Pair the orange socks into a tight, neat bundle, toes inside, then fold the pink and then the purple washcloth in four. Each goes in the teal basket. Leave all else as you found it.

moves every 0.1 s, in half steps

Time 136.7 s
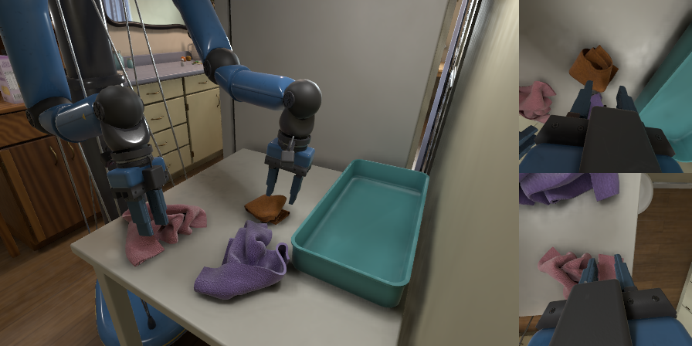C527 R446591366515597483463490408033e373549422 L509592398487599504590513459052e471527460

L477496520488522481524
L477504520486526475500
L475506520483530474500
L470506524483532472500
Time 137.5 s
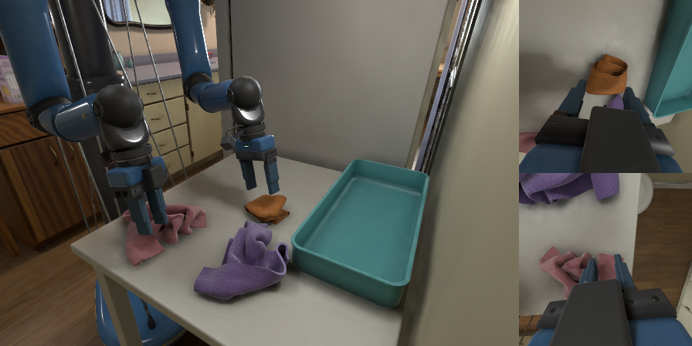C527 R446591366515597483463490408033e373549422 L499593407518597482567474431070e449546486

hold
L502502499500500500500
L500500500
L498500501
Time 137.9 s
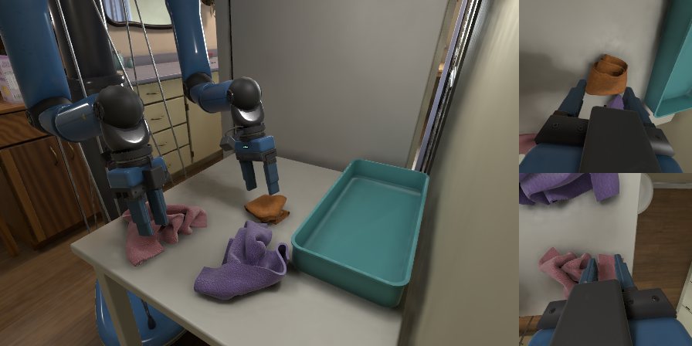C527 R446591366515597483463490408033e373549422 L499593406518597482567474431070e449546487

L498506501
L499514498500502500500
L500528494500506500500
L499538490500508500500
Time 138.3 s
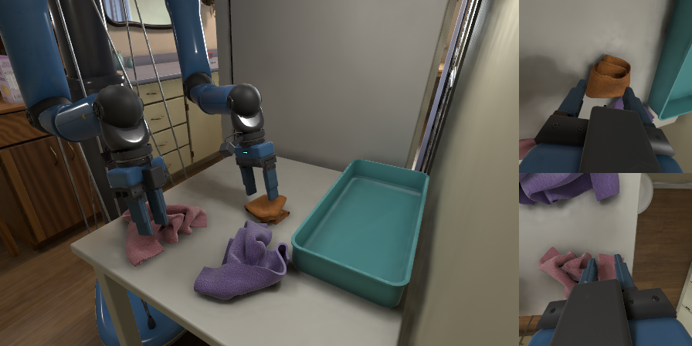C527 R446591366515597483463490408033e373549422 L499598406518597481565474429070e449546486

L500540492500508500500
L498534494500506500500
L499524496
L499516498498502501500
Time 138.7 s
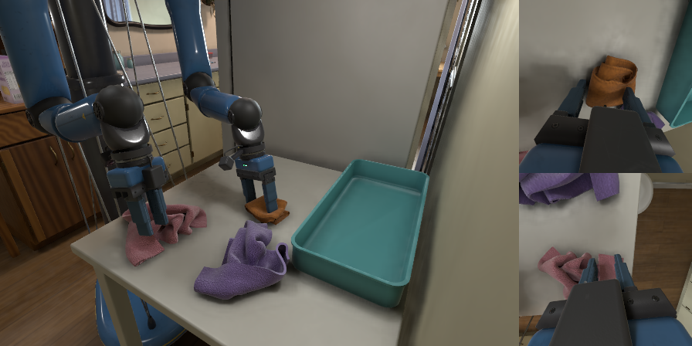C527 R446591366515597483463490408033e373549422 L498605404517597481563474427070e449546485

L500508500
L502506499500500500483
L505508494
L510508491500500500464
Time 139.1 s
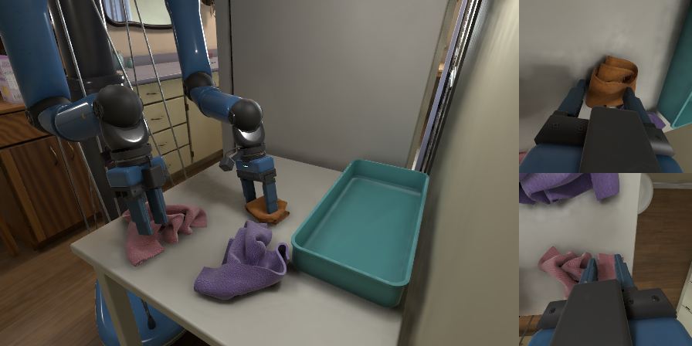C527 R445591366516597483463490408033e373549422 L499605404516597481563475426064e450545485

L516510484
L519510479497500499490
L516508483499500498490
L512510486499500498490
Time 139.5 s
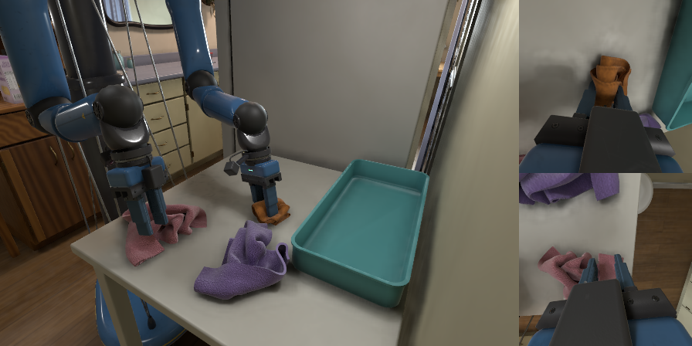C527 R445591366515597483463490408033e373549422 L502606400517596480562474426039e452544481

L509510489500500500490
L503514495501500502490
L503514497500500500490
L505512494499500498490
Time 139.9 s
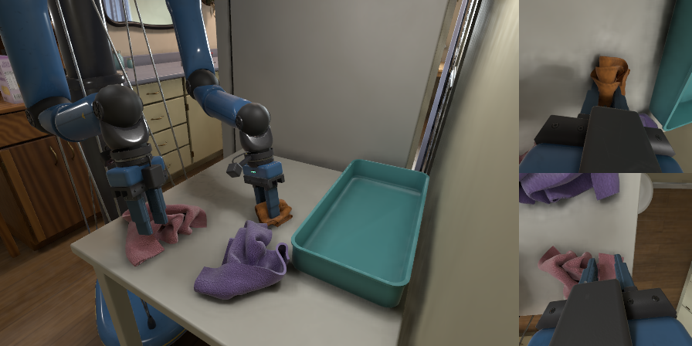C527 R445591366516597483463490408033e373549422 L503606399517597480562474426028e454543479

L499510503500500500490
L495510506501500502490
L494512506501500502490
L499510503500500500490
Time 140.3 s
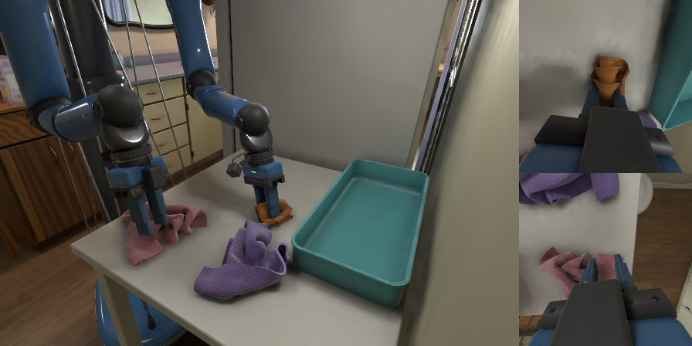C527 R445591366516597483463490408033e373549422 L503606399517596479562473427028e453543479

L497510505503500501490
L499510503503500501490
L498510501503500501490
L497510503503500503490
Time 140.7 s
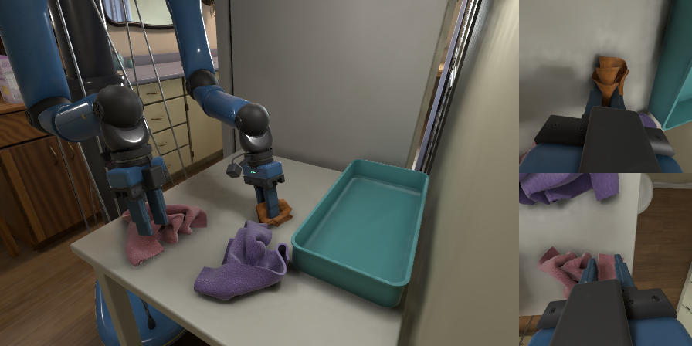C527 R446591366515597483463490408033e373549422 L503606398518596480562473426020e453543479

L495512506501500504491
L497510505501500502490
L497510505503500501490
L497512503503500503490
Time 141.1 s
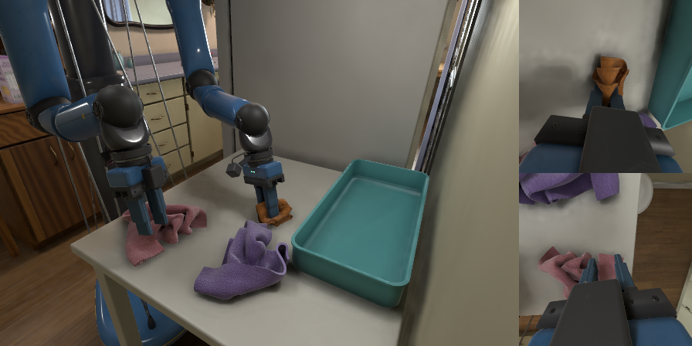C527 R445591366515597483463490408033e373549422 L504606398518596479562472426016e453543480

L495512504503500503492
L495510506503500503492
L495502506501500502492
L497488505497500499493
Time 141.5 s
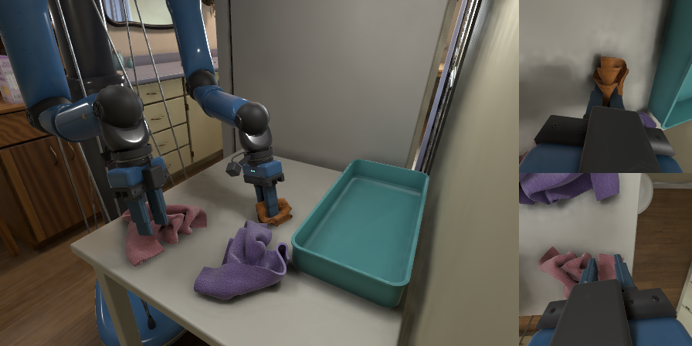C527 R446591366515597483463490408033e373549422 L503605399518596479562472426015e453543480

L499462504494498494493
L506436505490496488493
L524426509490490482500
L545426515494482475500
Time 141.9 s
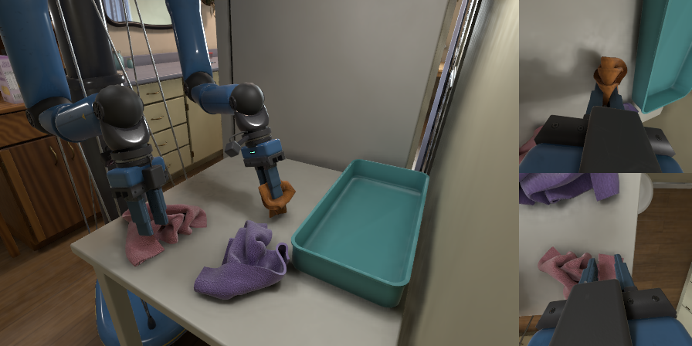C527 R446591366515597483463490408033e373549422 L507591400530592474562461432014e450545484

L563430520499476471500
L574436523499472469500
L582448527498472473500
L584462533495474478500
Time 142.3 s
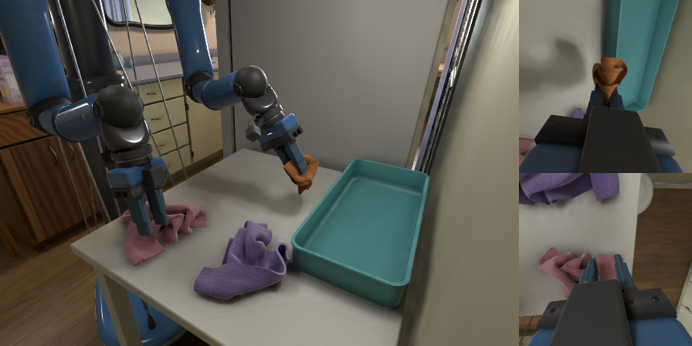C527 R446591366515597483463490408033e373549422 L524579406552584481565448445014e451545484

L589478537491478486500
L592490538489482491500
L594494540487484492500
L592496540486486494500
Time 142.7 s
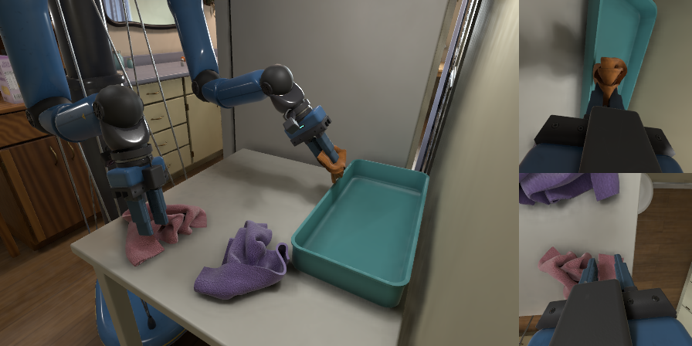C527 R446591366515597483463490408033e373549422 L544577414560578482567439458014e457544484

L595498542484486495500
L597498543486484494500
L597498541486484494500
L593500536486486494500
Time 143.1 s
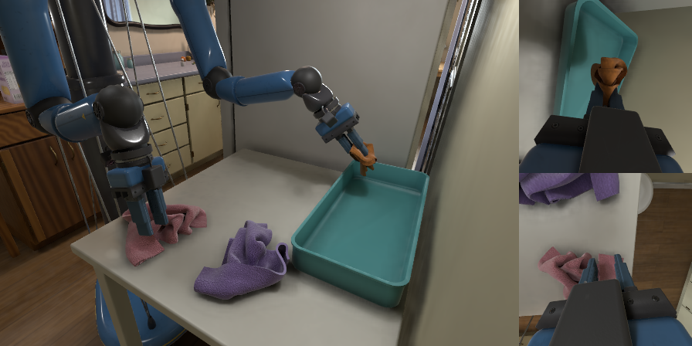C527 R446591366515597483463490408033e373549422 L565576423564574481569433473014e465542485

L589510524488490495500
L589520510490492495500
L586534492
L580546481497498497500
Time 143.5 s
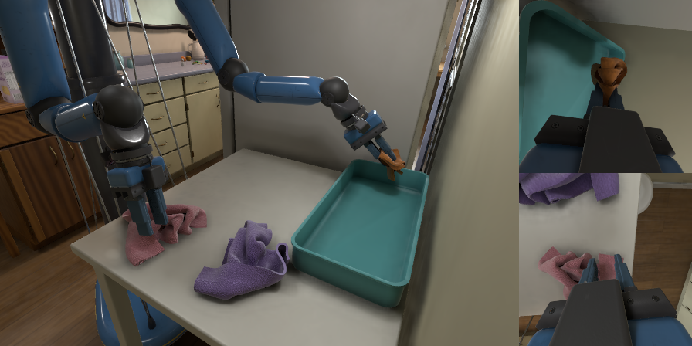C527 R446591366515597483463490408033e373549422 L585582424567571480568430479014e477535481

L563550480
L544552486501500502500
L517552493502500512500
L491552499500500521500
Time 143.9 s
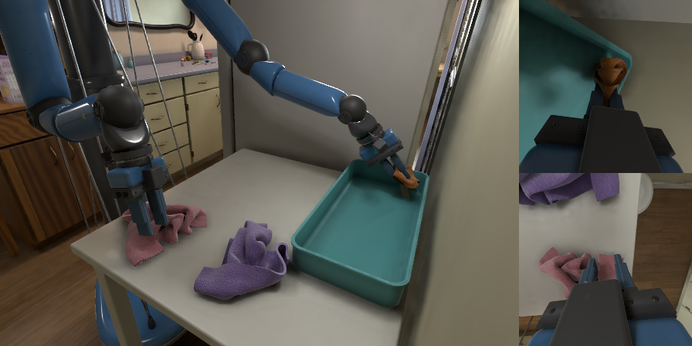C527 R446591366515597483463490408033e373549422 L593594422564575481572434479014e491522474

L471546507502500527500
L461536510503500529500
L459526511505500528500
L464520511505500524500
